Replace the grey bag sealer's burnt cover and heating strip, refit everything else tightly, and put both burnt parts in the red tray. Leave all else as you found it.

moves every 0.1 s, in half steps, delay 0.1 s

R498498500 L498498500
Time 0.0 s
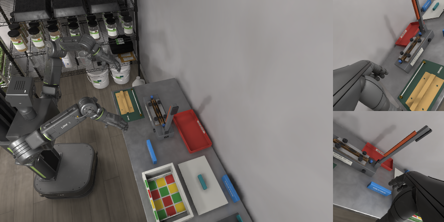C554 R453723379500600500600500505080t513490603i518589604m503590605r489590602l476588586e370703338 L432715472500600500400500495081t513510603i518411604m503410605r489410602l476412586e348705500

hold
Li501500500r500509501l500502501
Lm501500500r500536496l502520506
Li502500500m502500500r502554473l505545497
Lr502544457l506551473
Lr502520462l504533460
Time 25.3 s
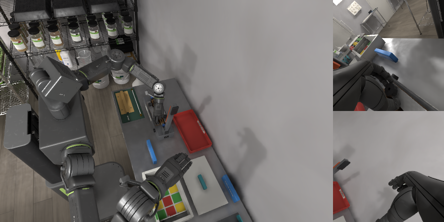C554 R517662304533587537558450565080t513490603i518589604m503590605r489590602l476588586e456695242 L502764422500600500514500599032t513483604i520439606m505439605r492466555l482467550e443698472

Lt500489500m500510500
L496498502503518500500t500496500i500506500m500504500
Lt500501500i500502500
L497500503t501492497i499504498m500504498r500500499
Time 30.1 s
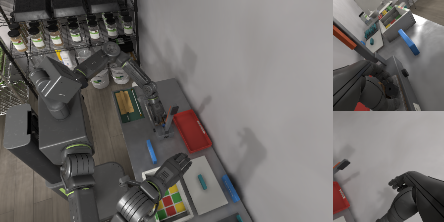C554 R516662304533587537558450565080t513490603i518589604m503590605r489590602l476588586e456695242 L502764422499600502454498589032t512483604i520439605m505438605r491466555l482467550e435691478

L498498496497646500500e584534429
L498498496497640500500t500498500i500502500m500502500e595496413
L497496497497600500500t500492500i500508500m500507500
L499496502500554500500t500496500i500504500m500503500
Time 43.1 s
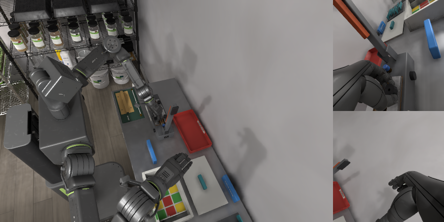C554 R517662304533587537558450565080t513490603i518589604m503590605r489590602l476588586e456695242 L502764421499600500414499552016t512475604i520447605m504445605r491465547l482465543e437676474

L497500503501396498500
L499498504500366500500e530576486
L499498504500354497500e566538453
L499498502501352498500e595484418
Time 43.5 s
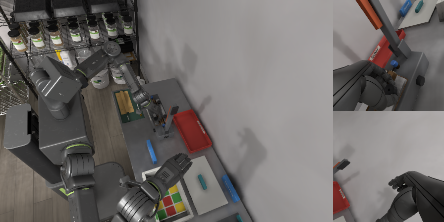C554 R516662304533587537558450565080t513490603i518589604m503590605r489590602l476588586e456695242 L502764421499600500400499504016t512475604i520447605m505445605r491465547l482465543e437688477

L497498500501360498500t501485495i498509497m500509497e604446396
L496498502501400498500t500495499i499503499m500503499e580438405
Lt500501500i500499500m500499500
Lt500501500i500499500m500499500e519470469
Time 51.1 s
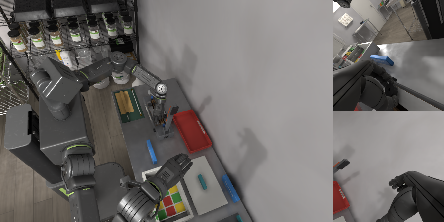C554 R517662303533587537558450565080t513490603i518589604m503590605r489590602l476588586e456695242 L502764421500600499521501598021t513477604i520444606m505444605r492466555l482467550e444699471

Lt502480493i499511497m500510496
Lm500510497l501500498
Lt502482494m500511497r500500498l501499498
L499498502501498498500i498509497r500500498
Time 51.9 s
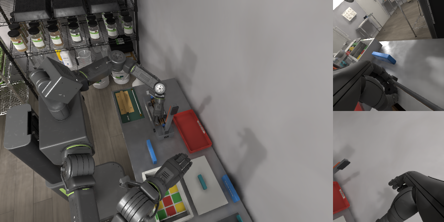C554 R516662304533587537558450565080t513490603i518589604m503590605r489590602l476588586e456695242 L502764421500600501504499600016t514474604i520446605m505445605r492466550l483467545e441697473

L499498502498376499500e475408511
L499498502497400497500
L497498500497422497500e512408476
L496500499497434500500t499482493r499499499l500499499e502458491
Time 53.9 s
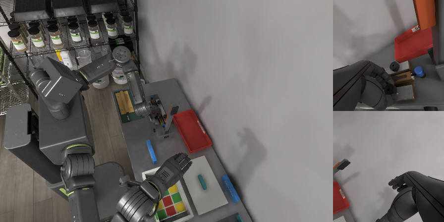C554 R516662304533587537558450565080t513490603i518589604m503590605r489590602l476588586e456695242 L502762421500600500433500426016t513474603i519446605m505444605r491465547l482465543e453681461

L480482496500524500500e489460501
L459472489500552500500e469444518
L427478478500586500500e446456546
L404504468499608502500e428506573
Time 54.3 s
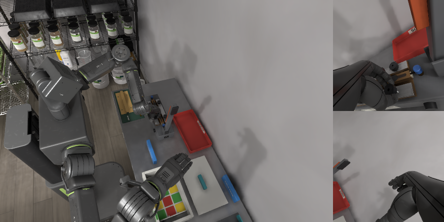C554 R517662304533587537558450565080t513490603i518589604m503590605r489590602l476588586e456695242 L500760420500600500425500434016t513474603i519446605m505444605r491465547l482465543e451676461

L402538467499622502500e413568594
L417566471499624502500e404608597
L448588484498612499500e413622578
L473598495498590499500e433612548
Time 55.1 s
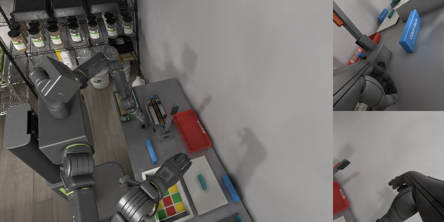C554 R516662304533587537558450565080t513490603i518589604m503590605r489590602l476588586e456695242 L482779414500600500406500534016t513474603i519446605m505444605r491465547l482465543e430698481

Lt500495499i500502500m500503499
Lt500501500i500499500m500499500r500501500
Lt500501500i500499500r500501500
L497498500500498500500t500501500i500498500m500498500
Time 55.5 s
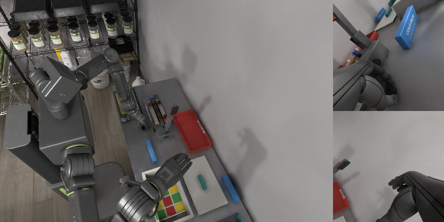C554 R516662304533587537558450565080t513490603i518589604m503590605r489590602l476588586e456695242 L482782414500600500406500534019t512476604i520445605m505443605r492465547l482465543e430701481

Lt500502500i500498500m500498500
Lt500503500i500496500m500496500
Lt500503500i500497500m500497500
L499500502t500504500m500499500r500502502l500501501
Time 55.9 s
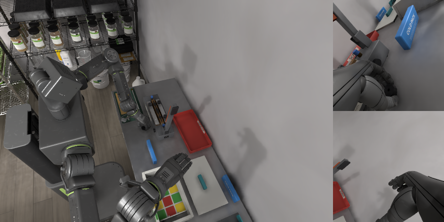C554 R516662304533587537558450565080t513490603i518589604m503590605r489590602l476588586e456695242 L482782414500600500406500533025t512478604i520442605m505440605r492465547l482465543e430701481

L499484502i500498500r500501505l500502504
L499456502m501500500l500501503
L505424504500520500500t500502500r500500503l500501505
L515406507502554501500r500500502e488404505
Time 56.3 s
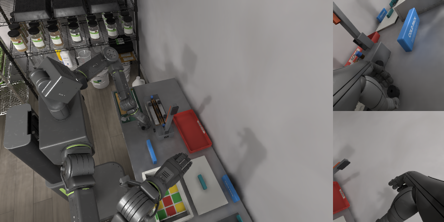C554 R517662304533587537558450565080t513490603i518589604m503590605r489590602l476588586e456695242 L482778414500600500406500534029t512481604i520439605m505440605r492466552l482467546e430699481

L526410509500576500500r500500502l501500503e502380491
L535432511498574499500e519382474
L542456515498558499500r500500502e536394460
L545472518500544497500l500500501e534438466
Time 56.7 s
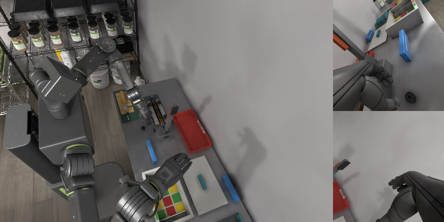C554 R516662304533587537558450565080t513490603i518589604m503590605r489590602l476588586e456695242 L486765415499600500426499567031t512482604i520439605m506439605r492466554l482467549e429682480

L545478518500540497500
L544480516498542499500
L557478525500562500500
L580468536502586501500
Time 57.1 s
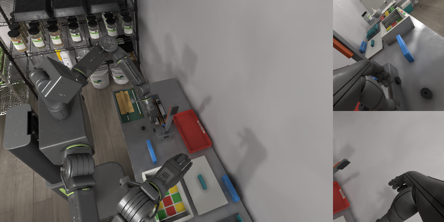C554 R517662303533587537558450564080t513490603i518589604m503590605r489590602l476588586e456695242 L495761418500600501444499583031t512482604i520439605m506439605r492466555l482467550e433678478

L595462539499602502500
L599462534497604500500
L580478526496588499500e599534414
L558498521498566499500e584522416
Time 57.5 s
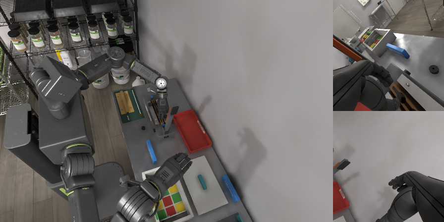C554 R517662304533587537558450565080t513490603i518589604m503590605r489590602l476588586e456695242 L511755424499600501496499600031t512482604i520439605m506439605r492466555l482467550e443692473

L531506513498540499500e552514442
L513506509501518498500e531508466
hold
hold
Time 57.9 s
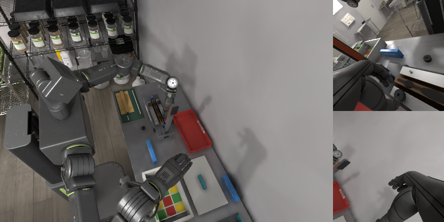C554 R516662304533587537558450565080t513490603i518589604m503590605r489590602l476588586e456695242 L517756426500600499519501598031t512482604i520439605m506439605r492466555l482467550e453695462

hold
L497500500
L497506500
L497522500
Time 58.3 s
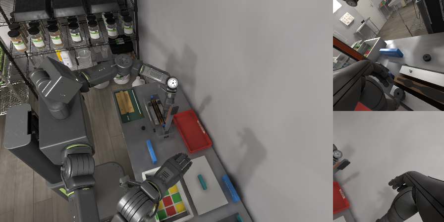C554 R516662304533587537558450565080t513490603i518589604m503590605r489590602l476588586e456695242 L517756426500600500519500598031t512482604i520439605m506439605r492466555l482467550e453695461

L499536502
L499542502
L499534502t500497500i500503500m500504500
L496522502t500491500i500509500m500509500
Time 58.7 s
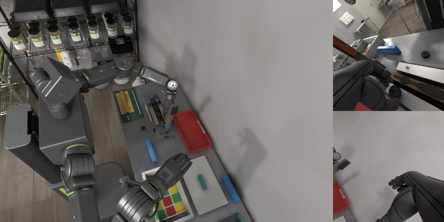C554 R516662304533587537558450565080t513490603i518589604m503590605r489590602l476588586e456695242 L517762426500600500519500598030t512482604i520439605m506439605r492466555l482467550e454698461

Lt501498500i500501500m499500500
Lt501490498i500504499m499503499r500500499l500500499
Lt502482494i499507497m499507496r500500497l500500498
Lt503473490i498514496m500514495l501500498
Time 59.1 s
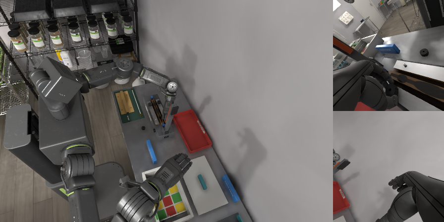C554 R516662304533587537558450565080t513490603i518589604m503590605r489590602l476588586e456695242 L517764426500600500519500598019t513476603i520444605m505443605r492466555l482467550e454700460

Lt503476490l501500498
Lm500513495r500500498l501500498
L497498500500496500500t503474488i498514495m499515494r500500498
L497498500500460500500t504470485i498516494m499517492r500500498l500500498
L494500500501414498500t504468484i498518494m499518492r500500498l500500498e448470561
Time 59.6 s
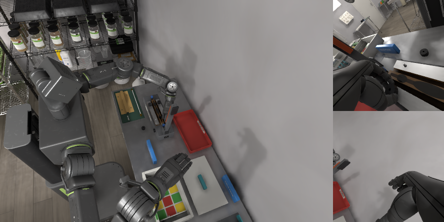C554 R516662304533587537558450565080t513490603i518589604m503590605r489590602l476588586e456695242 L517764426500600500518500598016t513474603i520446605m505445604r492467551l483467547e454700460

L494498500501374498500t504467483m499518492r500500498
L494498500500356497500i497517494r500499498l500500498e440422559
L496498499496378499500l500499498
L496498499496414499500
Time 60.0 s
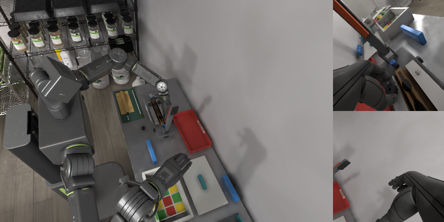C554 R516662304533587537558450565080t513490603i518589604m503590605r489590602l476588586e456695242 L517764426500600502451498587015t512474604i520446605m504445604r492466549l482467544e445693471

L498498499496444499500
L498498499500458500500r500499499l500499499
L498498499500462500500
L497498500501462498500
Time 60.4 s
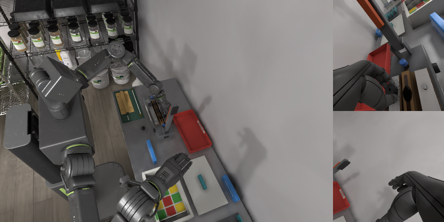C554 R516662304533587537558450565080t513490603i518589604m503590605r489590602l476588586e456695242 L516764426500600500424500564015t512474604i520447605m504446605r492465548l482465543e443681471

L497500503501462498500t505471487i498514495m500515494r499499499e526436451
L496498502500464500500t506469484i498515494m500516492e517456465
L497498500500472500500t505473488i498513495m501514494
Li497514495
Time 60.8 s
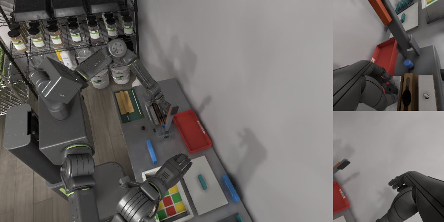C554 R516662303533587537558450564080t513490603i518589604m503590605r489590602l476588586e456695242 L516764426500600500412500547015t512474604i521447605m503446605r491464547l482465542e447670463

Lt506470485i497515494m501516492
Lt505471487i497514495m500515493
L497500500t504479492i498510496m499512495
hold
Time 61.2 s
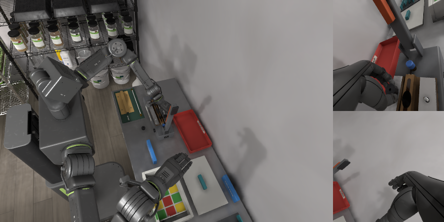C554 R516662304533587537558450565080t513490603i518589604m503590605r489590602l476588586e456695242 L516764426500600500410500543016t512474604i520446605m506445605r491464547l482465542e447670463

L496500499499492502500t503480492i498509497m499511495
L496502499499472502500t503481493m500511496
L496500499500450500500m500510496e478570547
L497500500501436498500t504480493m500511496e480582546
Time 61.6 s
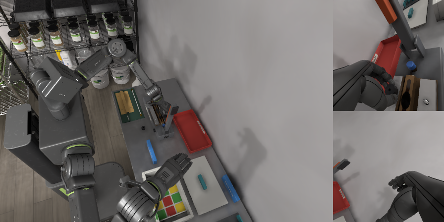C554 R517662304533587537558450565080t513490603i518589604m503590605r489590602l476588586e456695242 L516764426499600500406499535016t512474604i520446605m505444605r491464547l482465542e446671465

L499498502501424498500t505479492i498510497m500513495
L499500502501402498500
L500500500498386499500t503484495i499508498m500509497e537536471
L498498499500408497500t500494499i500503499m500503499
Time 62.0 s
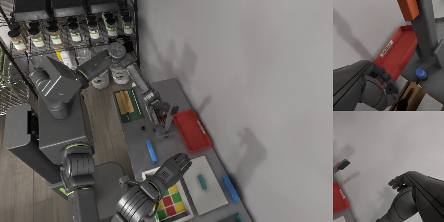C554 R516662304533587537558450565080t513490603i518589604m503590605r489590602l476588586e456695242 L516764426499600500401499489016t514474604i520446605m505445605r491464547l482465542e444683470

Lt498500500i500499500m500499500
L497500500t499501500m500498500
L497500500500504500500t500501500i500498500m500498500
L497500503500548500500t501502500i500497500m500498500
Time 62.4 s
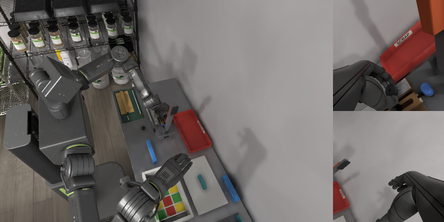C554 R517662304533587537558450565080t513490603i518589604m503590605r489590602l476588586e456695242 L517764426500600500409500459020t511477604i520445605m505443605r491464547l482465542e449685466

L497500503500592500500t501505500i500494500m500495500r500501501l500500501
L496500505500612500500t501505500i500496500m500496500e459492536
L495498503500610500500t500505500m500498500r500500504l500501503
L493500502500602500500t500506500r500501504l501502505e490470502
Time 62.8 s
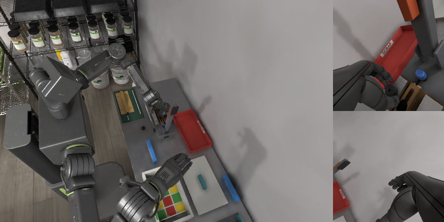C554 R516662304533587537558450565080t513490603i518589604m503590605r489590602l476588586e456695242 L517764426499600500400499505027t513478604i520440605m505438605r491465548l481465543e444684471

L497498503498592499500t500507501r500501506e498486499
L502496504498584499500t500508501l500500503
L503496503497576497500t500507501r500500503l500500501
L500496503497578497500t500502500l500500501
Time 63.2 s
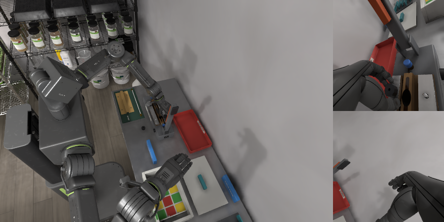C554 R517662303533587537558450564080t513490603i518589604m503590605r489590602l476588586e456695242 L517764426499600501416498554033t513484604i520440605m505439605r491466554l482467548e442682472

L497498503498596499500t500498500r500500501
L497500503498622499500t500497500l501500501e530586473
L497500500498642499500
L498498496497648500500t500498500i500501500m500502500
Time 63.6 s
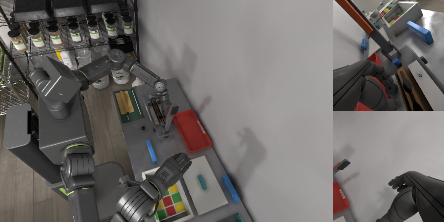C554 R516662304533587537558450565080t513490603i518589604m503590605r489590602l476588586e456695242 L517764427499600502460498591032t513483604i520440605m505439605r491466555l482467549e442697473

L498498496497612500500t500493500i500507500m500507500l500500501
L497498497497564500500t500491500i500508500m500508500
L497498500500524500500t500494499i499502500m500503499
Lt501489497i499504499m500504498r500500498l500500498
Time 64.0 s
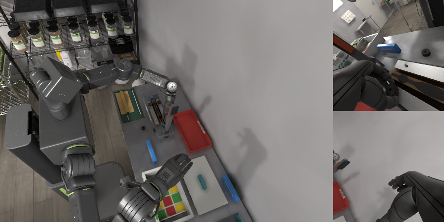C554 R517662303533587537558450565080t513490603i518589604m503590605r489590602l476588586e456695242 L517764426500600499518501598020t513477605i521445605m505445605r491466555l482467550e453704461

L496498502t502482493i498508497m500507496
Lt502481493i499510496m500509496r500500497l501500498
Lt502484495i499511497m500509497l501499498
Lr500500498
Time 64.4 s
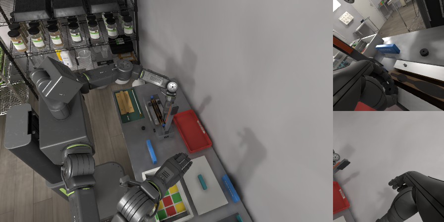C554 R517662304533587537558450565080t513490603i518589604m503590605r489590602l476588586e456695242 L517764426500600500519500598017t512474603i520445605m505446604r491466553l482467548e453704461

L496498502501482498500t501488496i499508498m500506498r500500498l500500498e491488513
L496498502501436498500r500500498l500500498
L496498502501390498500t502487496r500500498
L496498502500362500500t502486496r500499498l500499498e424456577
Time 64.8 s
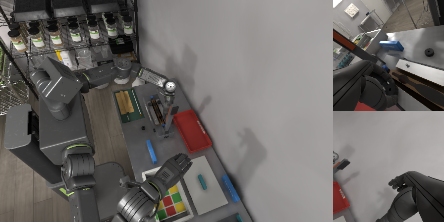C554 R517662303533587537558450565080t513490603i518589604m503590605r489590602l476588586e456695242 L517764426500600501500499600017t512475604i520446605m505446604r492466550l482466545e451702463

L496498502497360497500t503483495i498508498m499507498r500499498
L496498502497380497500t503481494i498510497m499508497r500499498l500499498e470416527
L496498499497402497500m499509497
L496498499497418497500t503481493r500499499e512404479
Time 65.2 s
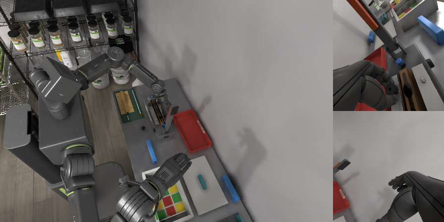C554 R516662304533587537558450565080t513490603i518589604m503590605r489590602l476588586e456695242 L517764426499600502431498573016t512474604i520445605m505446605r492465548l482465543e441693474

L494498498497422500500e509438484
L494498498497418500500e499504502
L497498497498410499500
L497498500500398497500
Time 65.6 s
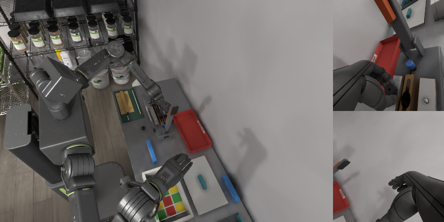C554 R517662304533587537558450565080t513490603i518589604m503590605r489590602l476588586e456695242 L516764426498600500406498534016t510474604i520445605m504446605r492464547l482465543e442682472

L499498502500378497500t506482494i499511497
L500496500501376498500t504488497i499507498m500506498
L500496500501410498500t500497499i499502499m500501499
Lt499500500i499499500m500499500
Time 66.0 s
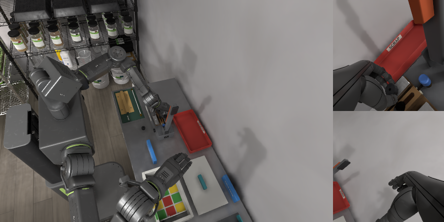C554 R516662304533587537558450565080t513490603i518589604m503590605r489590602l476588586e456695242 L516764426499600500405499470017t511475604i520445605m504446605r492464547l482465543e444690471

Lt499501500i500498500m500498500
L496498502500510500500t500501500i500497500m500498500
L496500502500556500500t501501499i500497500m500497500e478490520
L496500502500598500500t501505500i500496500m500496500r500500501l500500501
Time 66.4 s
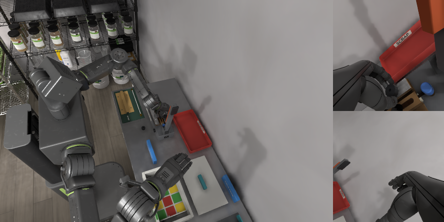C554 R516662304533587537558450565080t513490603i518589604m503590605r489590602l476588586e456695242 L517764426500600500407500463022t509477604i520443605m504443605r492464547l482465543e447692469

L496500505500618500500t502505500r500501504l500500503
L495500503499616502500t502504501m501497500r500501503l500501503
L496498505498606499500t502505501r500501505l501502504
L500496503498596499500t502506501r500501504l500501503e497492500
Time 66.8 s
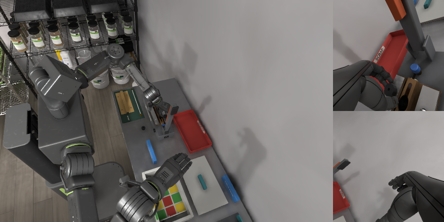C554 R516662304533587537558450565080t513490603i518589604m503590605r489590602l476588586e455694242 L516764426498600501403498525026t511478604i520439605m505439605r492465551l481466546e441688474

L502496504498590496500t502506501r500501504
L503496503498588499500t501503500r500500502l500500501
L500498503498604499500t500499500l501500501
L497498503497626500500r500500501l501501502
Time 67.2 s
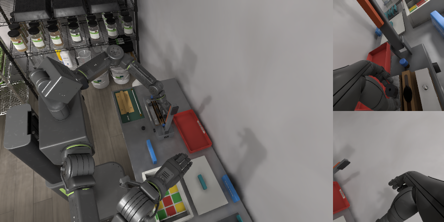C554 R516662304533587537558450565080t513490603i518589604m503590605r489590602l476588586e456695242 L517764426499600502429498571032t513484604i520439605m505439605r492466555l482467548e440690474

L497500500497644500500l500500501e562568440
L498498499496648499500t500498500i500501500m500501500l500500501
L498498496496612499500t500493500i500506500m500507500e573516420
L498496496497564500500t500494500m500506500
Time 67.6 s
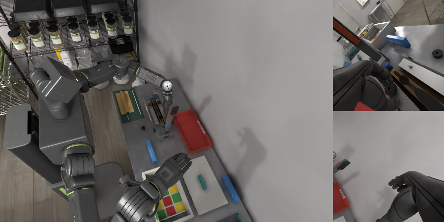C554 R516662304533587537558450565080t513490603i518589604m503590605r489590602l476588586e456695242 L517764427500600500501500600030t513482604i520440605m505439605r492466556l482467550e448703467

Lt500493498i500503499m500503499r500500499l500500499
L496498502503506500500t500501500i500502500m500502500l500501500
Li500504500m500504500
Li500503501m500502501r500500501l500500501
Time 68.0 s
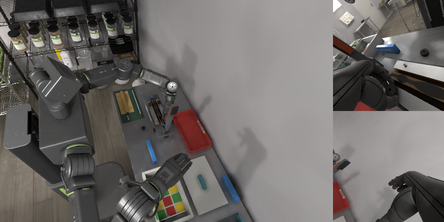C554 R516662304533587537558450565080t513490603i518589604m503590605r489590602l476588586e456695242 L517764426500600500519500598021t513478604i520444605m505444605r492466555l482467550e453703461

Lt500496499i500500499m500501499
L497500503t501487497i499504499m500505498r500499499l501499498
L497500503500482500500t501484496i499506498m500507497r500500497
L497500503500438500500
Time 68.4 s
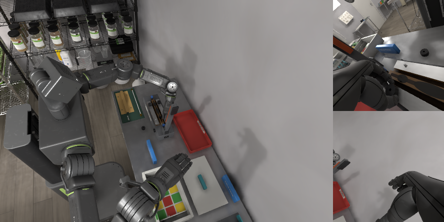C554 R517662304533587537558450565080t513490603i518589604m503590605r489590602l476588586e456695242 L517764426500600500519500598018t513476604i520445605m505445605r492466555l482467549e454703461

L496500502501392498500i499508498m499509497r500500498l500500498e431476575
L496498502501362498500t501485496r500500498l500500498
Re503500500 L496498502500360497500t501483494i498509497m499510496r500500498e440428559
L497498500497380497500t501481494i498510497m500511496r500500498l500500498
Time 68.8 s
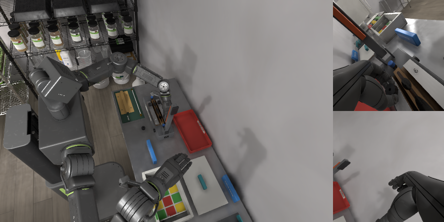C554 R516662304533587537558450565080t513490603i518589604m503590605r489590602l476588586e456695242 L517764426499600503461497592017t513475604i520446605m505445605r492466552l482467547e445699470

L497498500495402496500t501480492i498511496r500500498
L497500500497418497500t501480493r500500498l500500498
L494500500498422499500r500500498e510434482
L494500498499416502500e500498500
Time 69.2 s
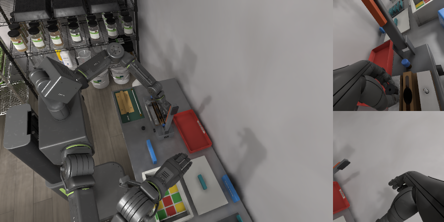C554 R516662304533587537558450565080t513490603i518589604m503590605r489590602l476588586e456695242 L517764426500600501417499555017t513475604i520447605m505446605r492466549l482467545e442685473

L497500500498408499500
L499498502500396497500t504480493i499509497m499512495r499499499l500499499
L497498503500380497500
L499498502500378497500t503487496i499506498m500508497
